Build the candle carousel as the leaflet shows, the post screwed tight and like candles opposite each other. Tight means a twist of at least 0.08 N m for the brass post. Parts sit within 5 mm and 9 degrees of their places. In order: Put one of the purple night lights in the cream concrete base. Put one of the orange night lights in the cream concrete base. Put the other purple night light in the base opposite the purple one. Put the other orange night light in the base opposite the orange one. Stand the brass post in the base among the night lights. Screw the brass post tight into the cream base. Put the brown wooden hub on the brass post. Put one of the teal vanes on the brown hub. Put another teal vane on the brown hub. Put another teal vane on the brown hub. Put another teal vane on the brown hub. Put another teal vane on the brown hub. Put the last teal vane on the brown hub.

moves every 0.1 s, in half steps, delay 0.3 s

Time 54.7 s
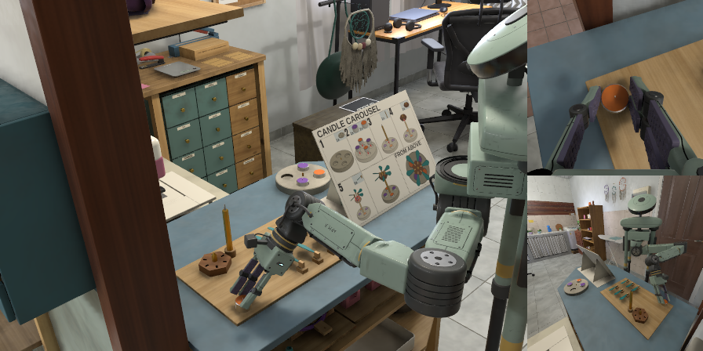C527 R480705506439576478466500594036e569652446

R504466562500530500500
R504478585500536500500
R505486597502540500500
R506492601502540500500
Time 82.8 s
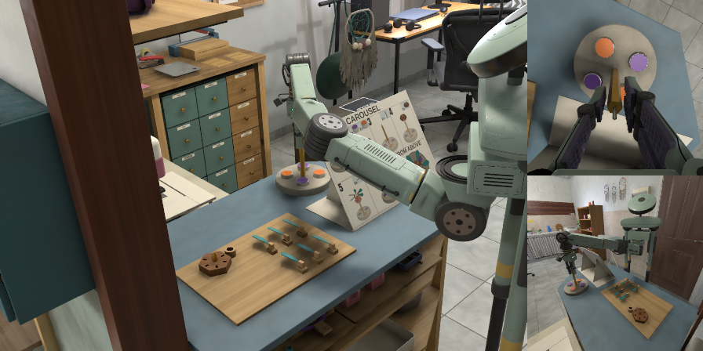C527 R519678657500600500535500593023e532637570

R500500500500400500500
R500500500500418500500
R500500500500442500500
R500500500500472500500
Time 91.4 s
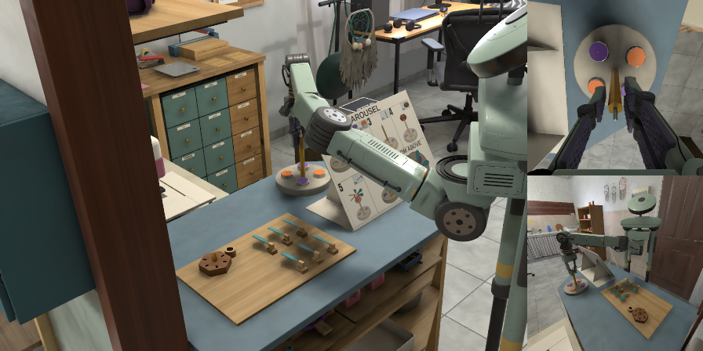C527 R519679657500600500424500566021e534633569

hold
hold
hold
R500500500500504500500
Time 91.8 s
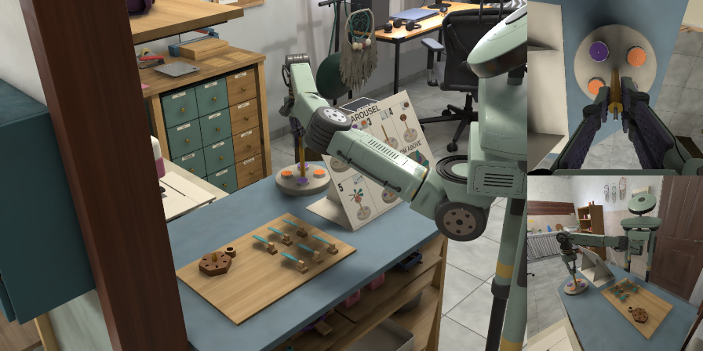C527 R519679657500600500425500566014e534633569

R500500500500526500500
R500500500500554500500
R500500500500582500500
R500500500500598500500
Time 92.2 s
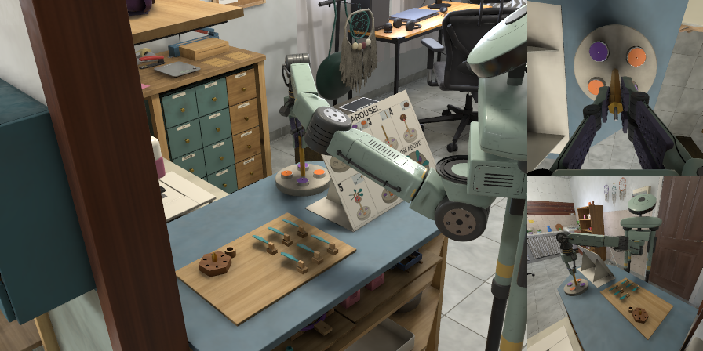C527 R519679657500600500426500568013e534633569

R500500500500608500500
R500500500500612500500
R500500500500610500500
R500500500500612500500
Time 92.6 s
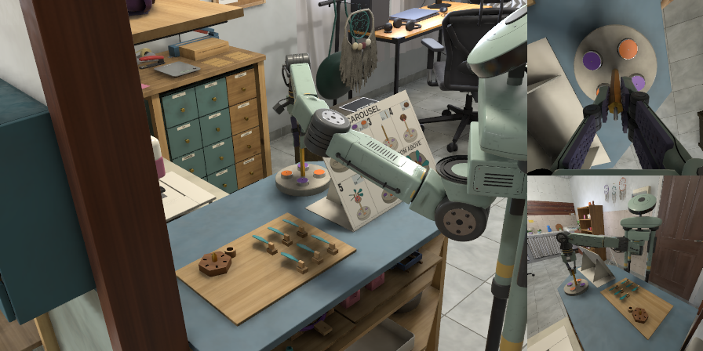C527 R519679657500600500468500595013e533634569

R500500500500608500500
R500500500500610500500
R500500500500612500500
R502500500500610500500
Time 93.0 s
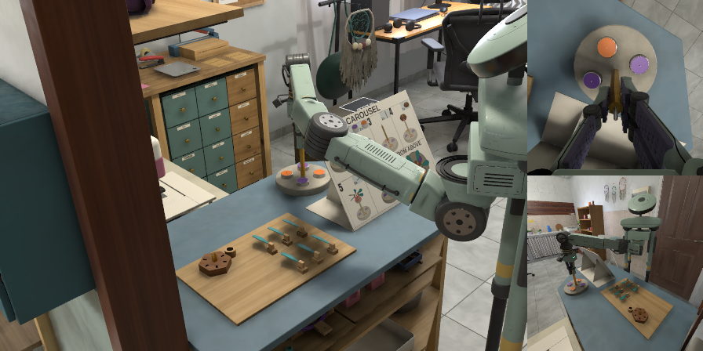C527 R519679657500600500546500589013e532637569

R502500500500610500500
R502500500498608500500
R502500500498612500500
R502500500500610500500
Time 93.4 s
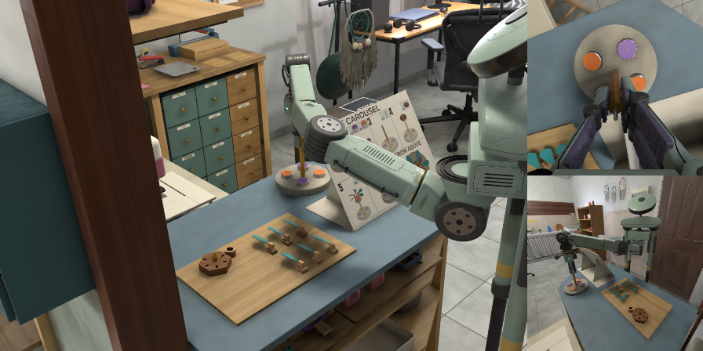C527 R519679657500600500596500529013e532639570

R502500500500612498500
R500500500500608500500
R502500500500610500500
R500500498500610500500
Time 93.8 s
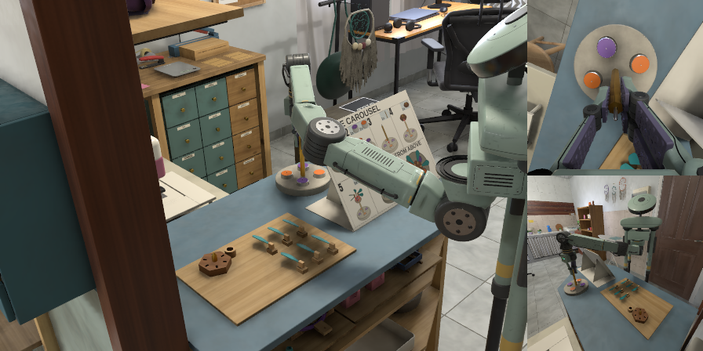C527 R519679657500600500583500444013e531641570

R500500498500608500500
R500500498500610500500
R500500500500610500500
R500500500498610500500
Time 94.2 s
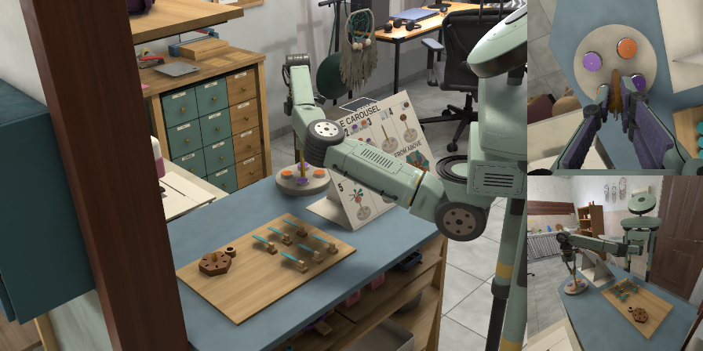C527 R519679657500600500528500404013e531642571

R500500500500610500500
R500500498500606500500
R500500498500590500500
R500500500500572500510
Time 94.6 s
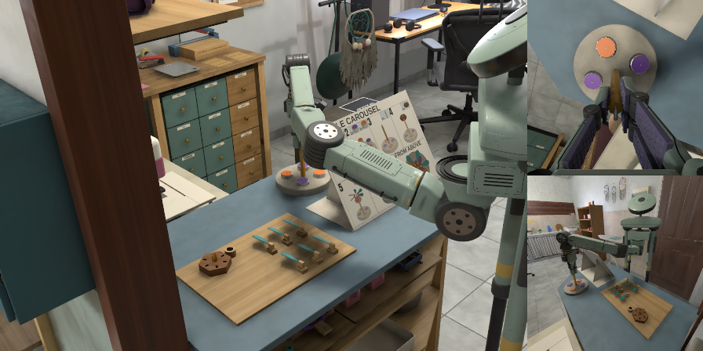C527 R519679657500600500451500413013e531643571

R500500500500542500500
hold
R500500500500502500500
R500500500500496500500
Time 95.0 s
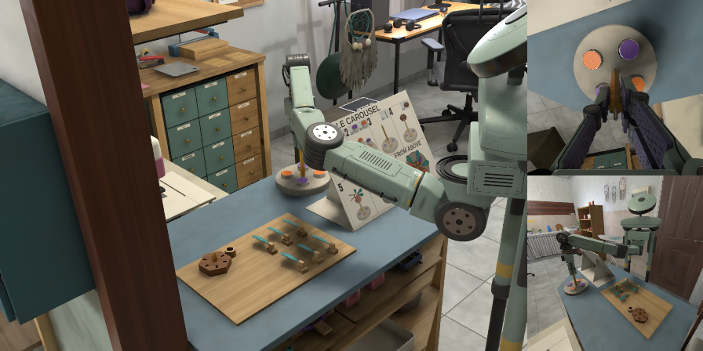C527 R519679657500600500406500465016e530644571

R500500500500474500500
R500500500500446500500
R500500500500418500500
R500500500500400500500e500502502
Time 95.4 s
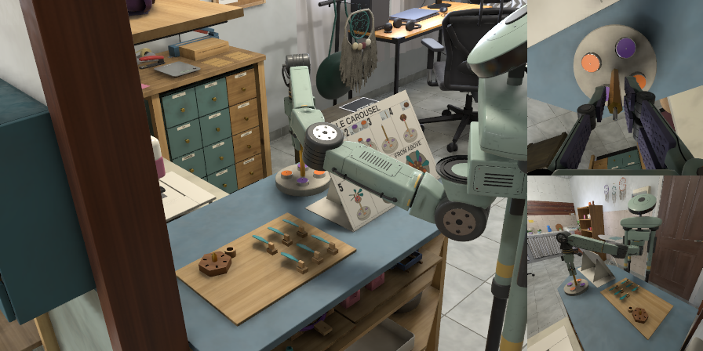C527 R519679657500600500406500467023e530644571

R500500500500390500500
R500500500500390500500
R500500500500388500500
R500500500500390500500
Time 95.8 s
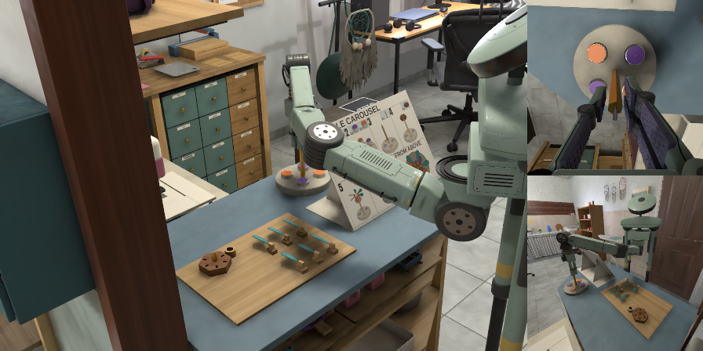C527 R519679657500600500436500424023e531644571

R500500500500390500500
R500500500500390500500
R500500500500388500500
R500500500500390500500
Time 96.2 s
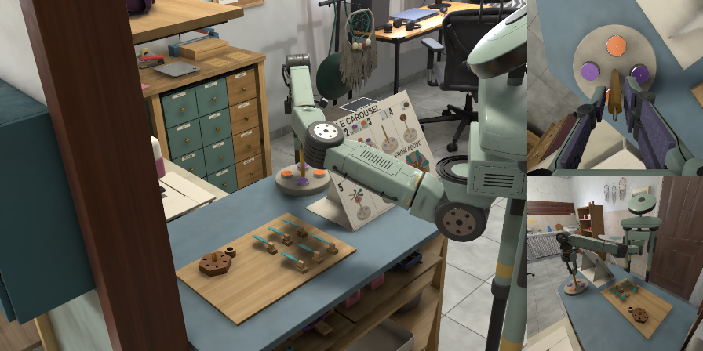C527 R519679657500600500518500402023e531642571

R500500500500388500500
R500500500500392500500
R500500500500392500500
R498500500500390502500
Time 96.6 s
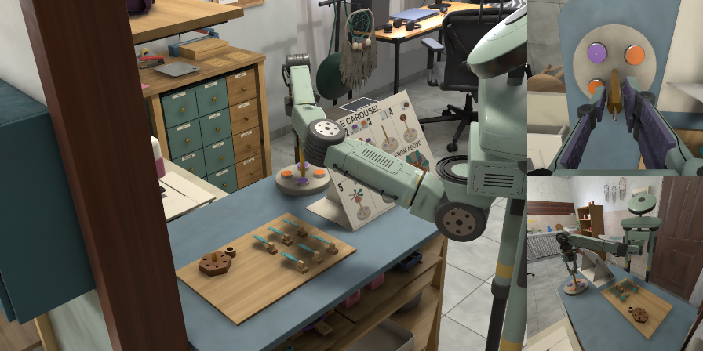C527 R519679657500600500578500437023e531641571

R500498500500390502500
R500500500500388500500
R500500500500390500500
R500500500500388500500
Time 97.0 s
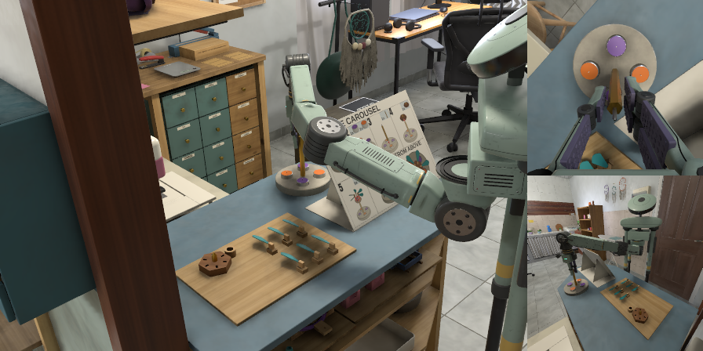C527 R519679657500600500599500510023e532640570

R500500500500392500500
R500500500500390500500
R500500500500390500500
R500498500500392502500
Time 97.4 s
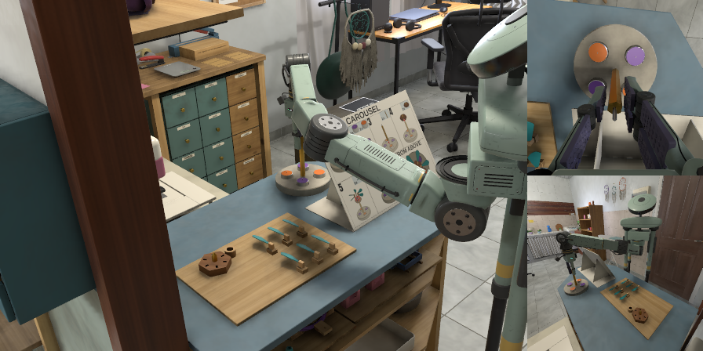C527 R519679657500600499562500579023e532637570

R500500498500388502500
R500500500500392500500e502496498
R500500500500408500500
R500500500500430500500
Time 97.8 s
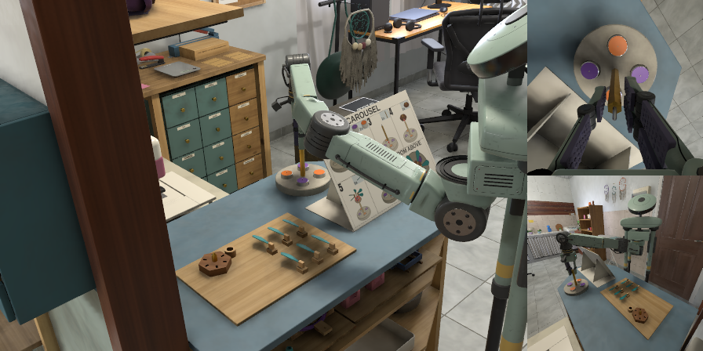C527 R519679657500600500488500599023e533635570

R500500500500458500500
hold
hold
hold
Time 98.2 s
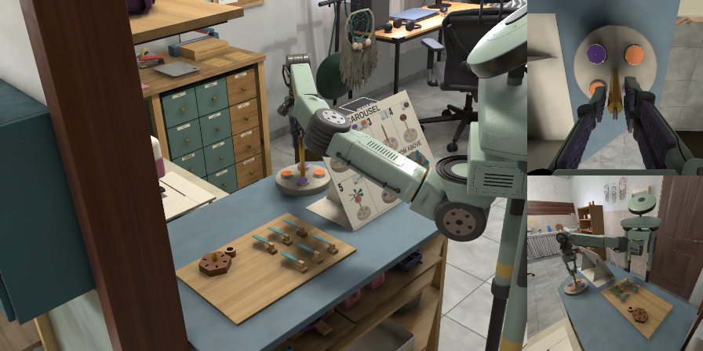C527 R519679657500600499426500567023e534634569

R500500500500500500477
hold
hold
hold
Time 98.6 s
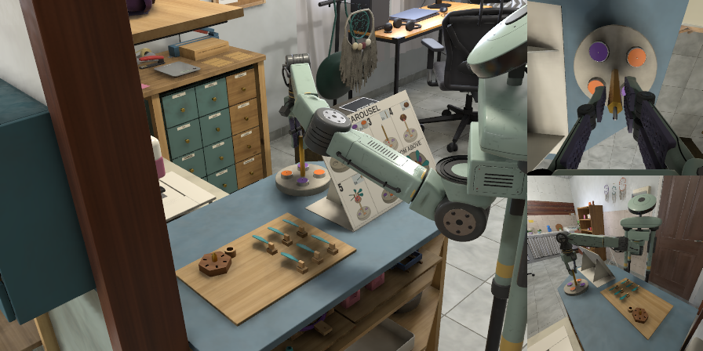C527 R519679657500600499425500566023e534634569

hold
hold
hold
hold
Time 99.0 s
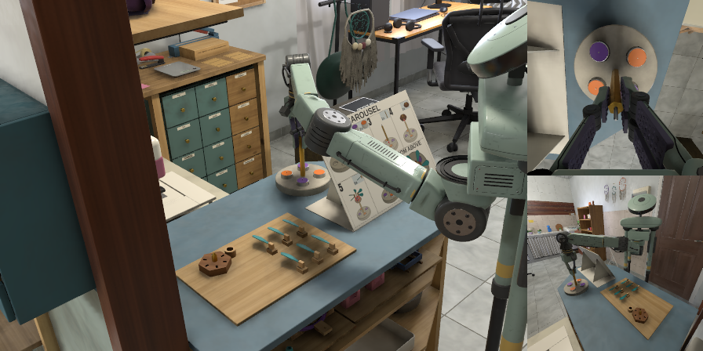C527 R519679657500600499424501565013e534634569

R500500500500514500500
R500500500500538500500
R500500500502566500500
R498500500502590500500
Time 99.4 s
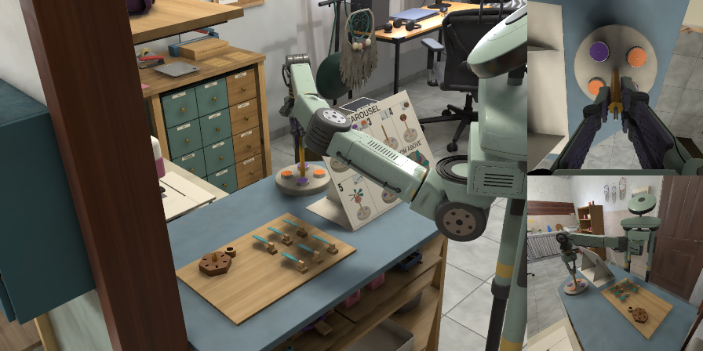C527 R519679657500600499425501566013e534634569

R500500500500604500500
R500500500500606500500
R500500500500606500500
R500500502500606500500
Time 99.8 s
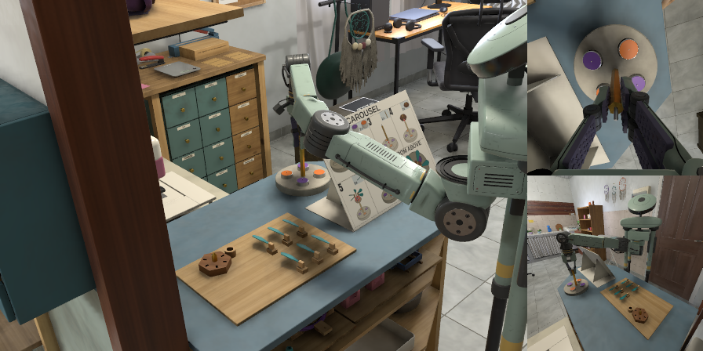C527 R519679657500600500468500595013e533635569

R500500502500610500500
R500500502500610500500
R500500500500608500500
R500500500500608500500
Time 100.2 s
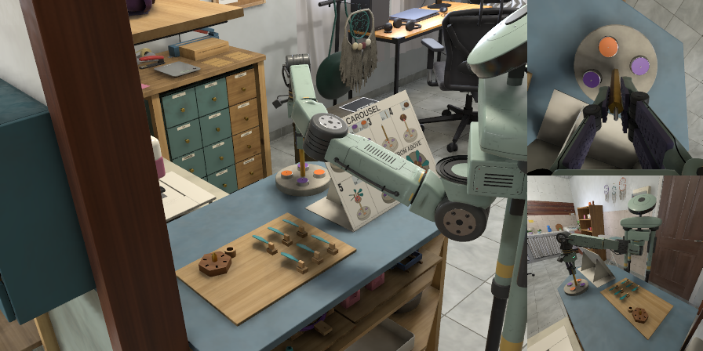C527 R519679657500600500551500586013e532638570

R500500500500608500500
R502500500500606500500
R502500500500608500500
R502500500498610500500
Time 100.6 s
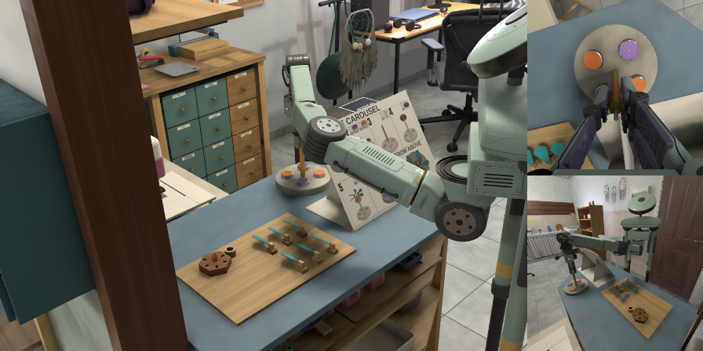C527 R519679657500600500597500526013e531640570

R502500500498610500500
R502500500500608500500
R502500500500606498500
R502500500500608500500
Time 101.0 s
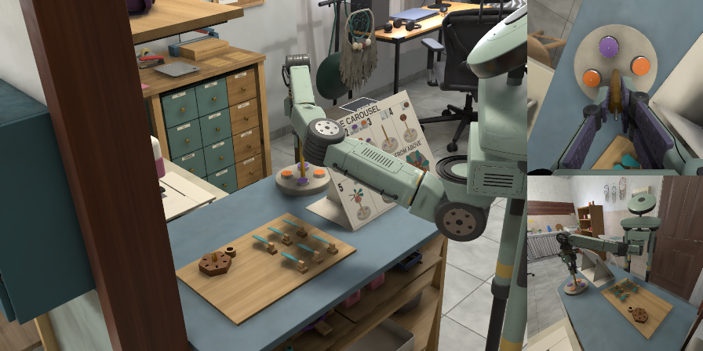C527 R519679657500600500591500459013e531641570

R502500500498606500500
R502500498498606500500
R502500498500598500500
R500500498500580498500
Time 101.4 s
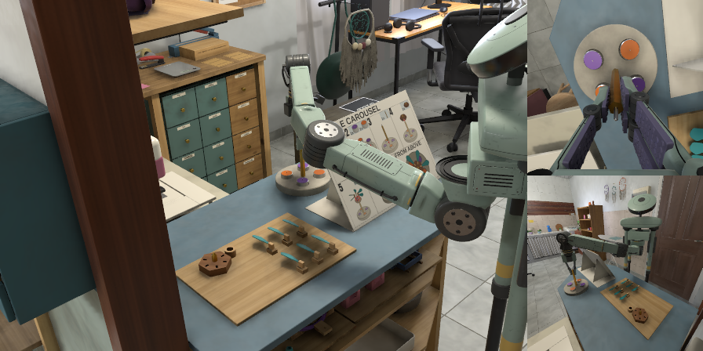C527 R519679657500600500536500407013e531642571

R500500498500564498500
R500500498500552500500
R500500498500550500500
R500500498500556500500
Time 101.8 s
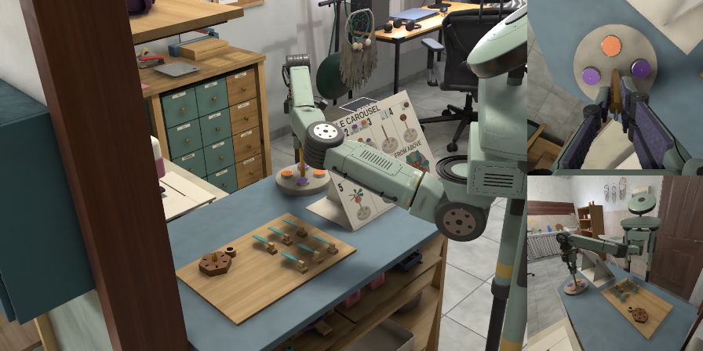C527 R519679657500600500469500405013e531643571

R500500498500556500500
R500500498498550500500
R500500498498534500500
R500500498500518500500
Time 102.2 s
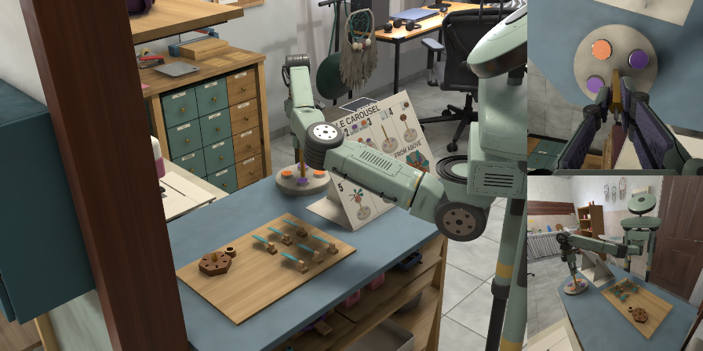C527 R519679657500600500436500424014e530644571

hold
hold
R500500498500500500517
hold
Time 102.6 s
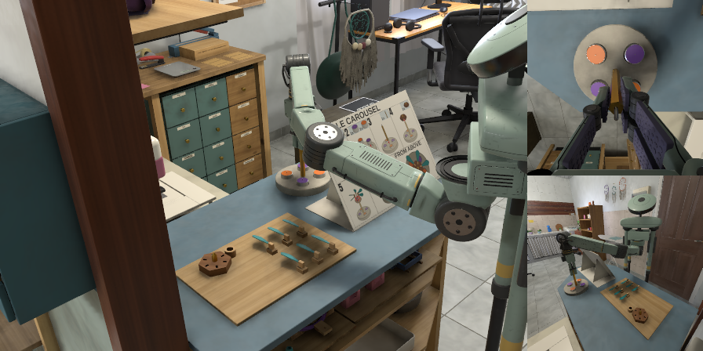C527 R519679657500600500424500435013e531644571

hold
hold
hold
hold
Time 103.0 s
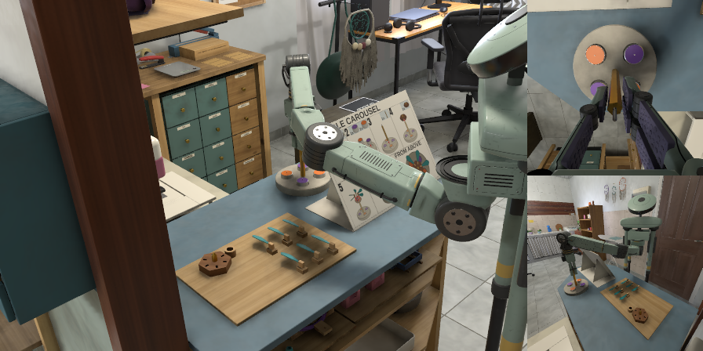C527 R519679657500600500424500435023e530644571

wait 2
R500498500500474500500e504484499
R500498500500444500500
R498496500500416500500
R500496500500402500500
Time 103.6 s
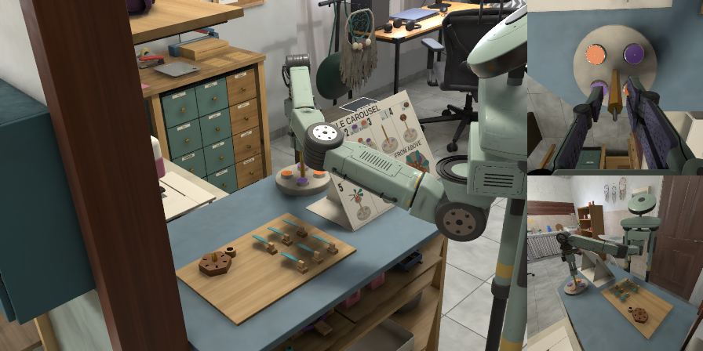C527 R519679657500600500428500431030e531643571

R500496500500394500500
R500496500500392500500
R498496500500388500500
R500496500500388500500
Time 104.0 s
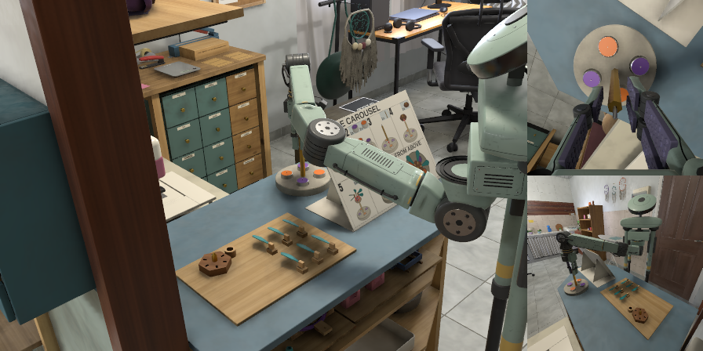C527 R519678657500600500487500401030e531641570

R500496500500390500500
R500496500500392500500
R500496500500392500500
R502496500500394500500
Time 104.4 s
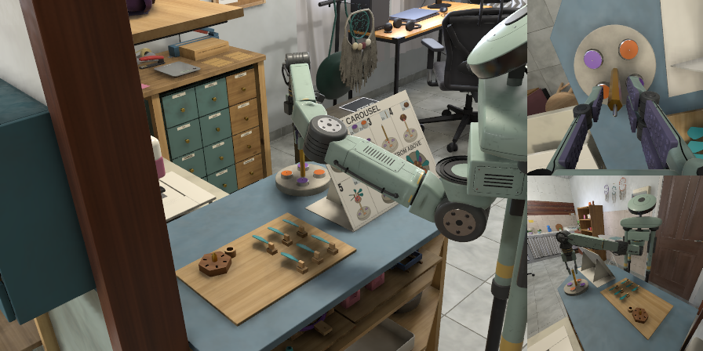C527 R519677657500600500562500422030e532639570

R500496500500408500500
R500494500500428500500
R500476500500458500500
R500456500500484500500
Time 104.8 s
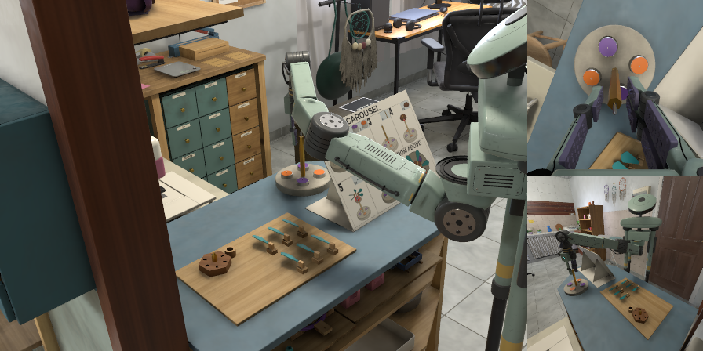C527 R519677657500600500597500477030e533637570

R496432499500494502500
R487424494503490505540
R459448478506480509540
R431488463509470513540
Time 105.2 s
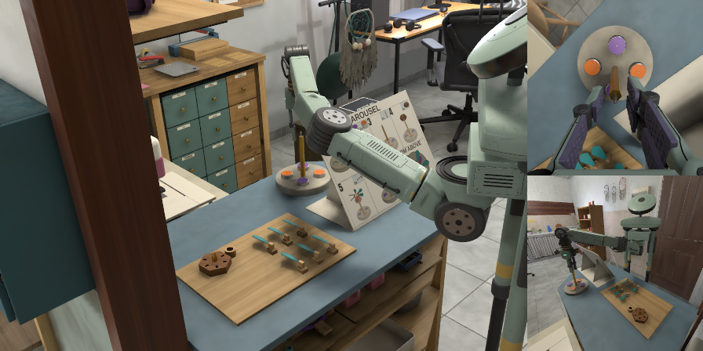C527 R519668657500600500600500503030e536632572

R412514456509464513540
R411520454511464512540
R415520452511464514536
R416522445511464514500
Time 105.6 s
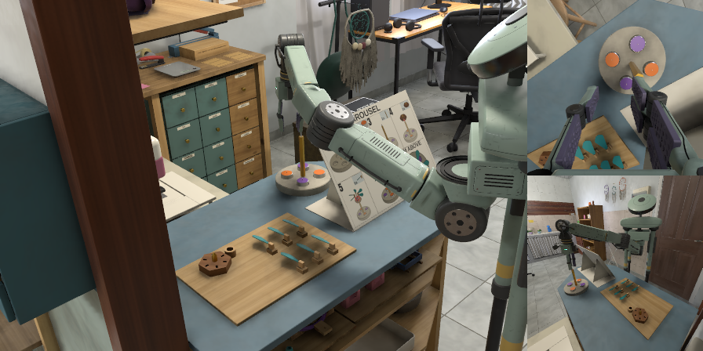C527 R507663650492600504597507523051e533629564

R425522441509464515500e472508432
R435524437509464513500e468524431
R441524430511464514500e469522427
R448522425511464512500e478516421
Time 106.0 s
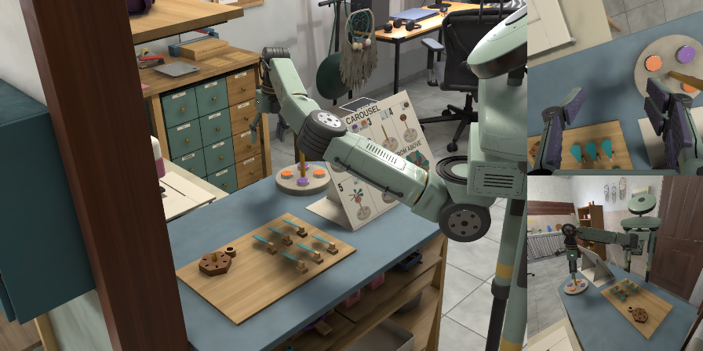C527 R491667641482598508588513545082e529629554

R454522419509464513500e480524420
R459522416509464515500e484524418
R465524413509464515500
R470524408509464515500
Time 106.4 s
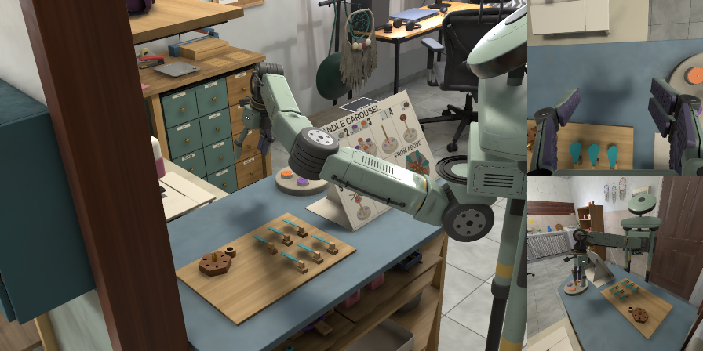C527 R479672624469595508569517570087e522634534

R474524407509466513500
R476524407510464510500
R476524401511464512500
R479524402509464513500
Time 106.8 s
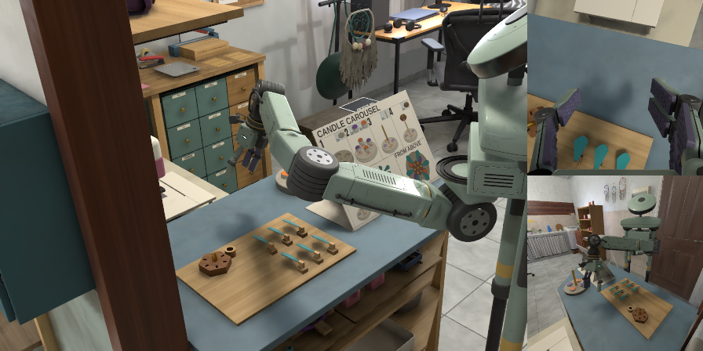C527 R473677608458591506550518585087e522636520

R479524402509464513500
R477526405509464513500
R479526402509464513500
R479524402509464513500
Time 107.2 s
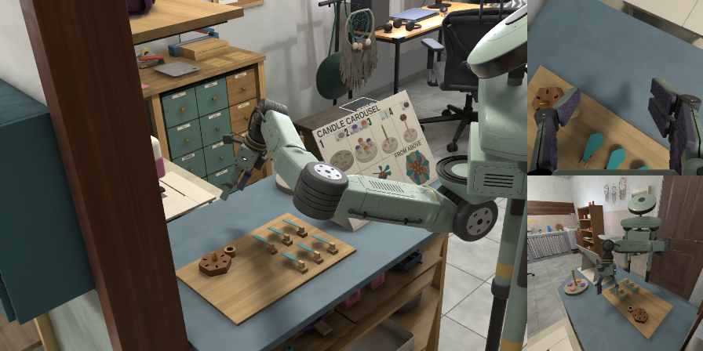C527 R467682585448585499521514597087e526637499

R479524402509464513500
R477524403509464513500
R480526410509466513500
R483528422508470511500
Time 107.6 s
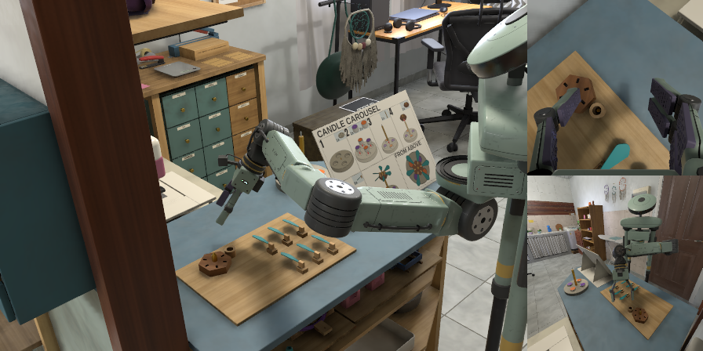C527 R463687564441581491495508600087e531639486

R489526443505480507500
R493522465503488504500
R497516484500494502500
R499510496
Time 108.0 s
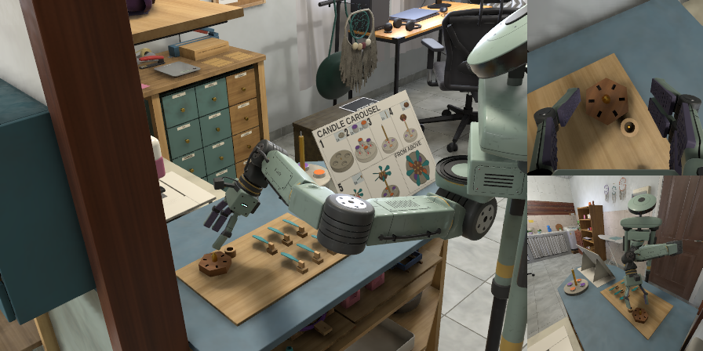C527 R459693548438577483474501597087e535642477

R500504500
hold
hold
R498514500
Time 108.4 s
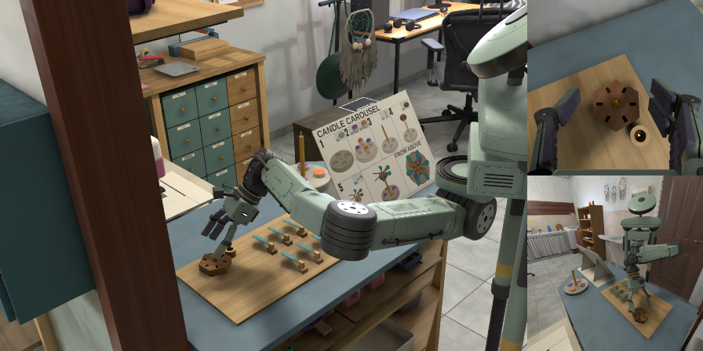C527 R459695546438576481471500596087e536643476

R498528502
R498540502
R500542502
R500538500
R500530502
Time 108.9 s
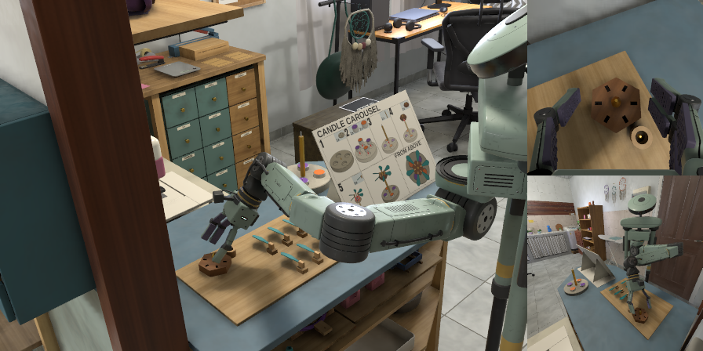C527 R459700546438576481471500596087e535646476

R500516500
R500506500
hold
R500500500500500500474
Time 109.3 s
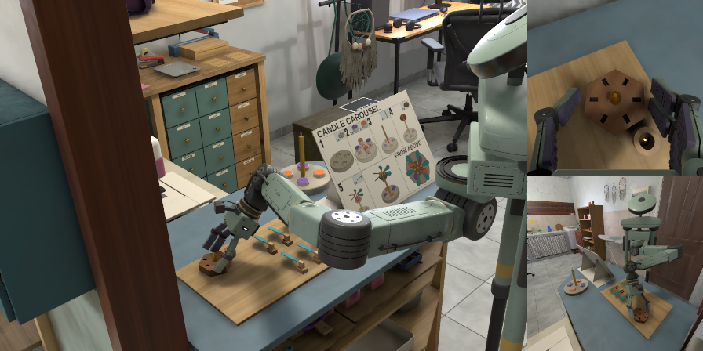C527 R459706547438576481472500596087e534649476

hold
hold
hold
hold
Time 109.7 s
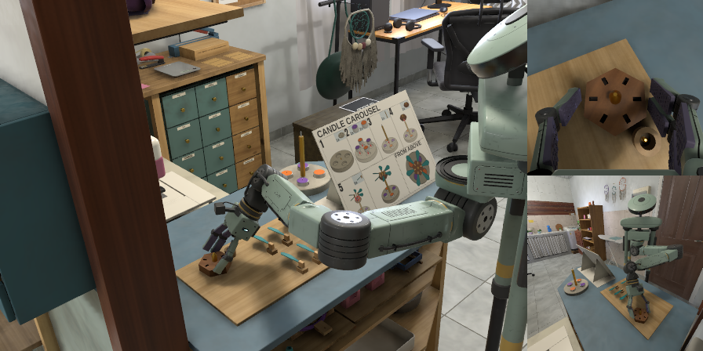C527 R459706546438576481472500596082e534649476

hold
hold
hold
hold
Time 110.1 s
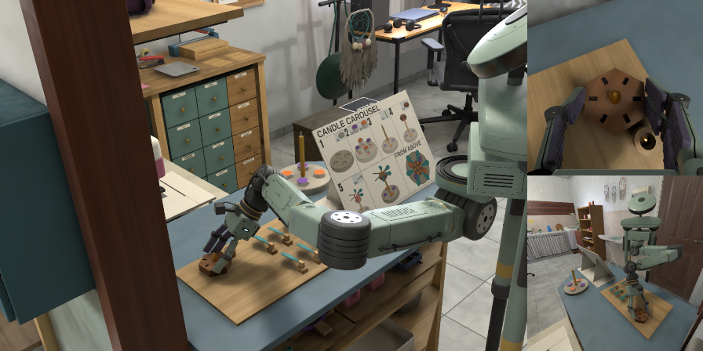C527 R459706546438576481471500596074e534649476

hold
R500480500
R500460502500502500500
R503440514500512500500
R508434529500524500500
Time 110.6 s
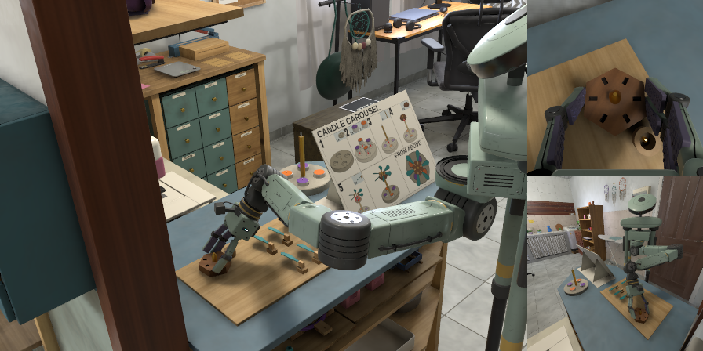C527 R459706546438576481472500596073e534649476

R514442550500532500500
R517458566500536500500
R519468578500540500500
R519472578500540500500
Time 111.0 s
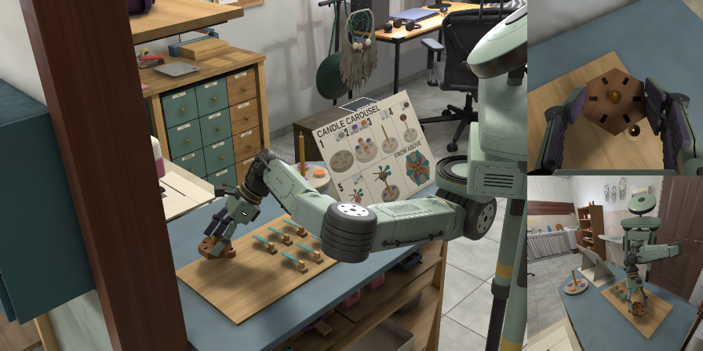C527 R460693552436576490486500599073e536643475

R520472580502540500500
R520472582502538500500
R522472579502538500500
R521472577500538500500
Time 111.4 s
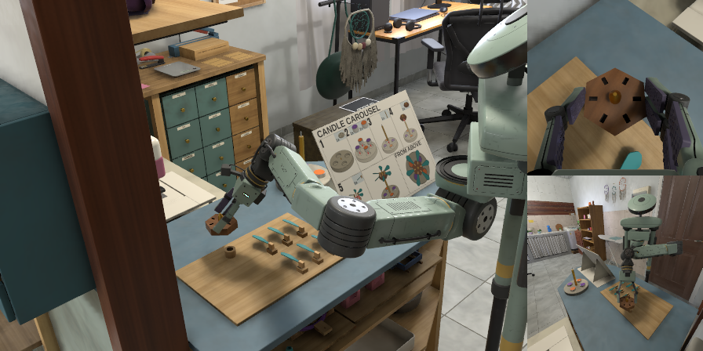C527 R464687568436576509514501599073e534642478

R521472577500538502500
R524472579500540502500
R527474576500540500500
R529472574502538500500
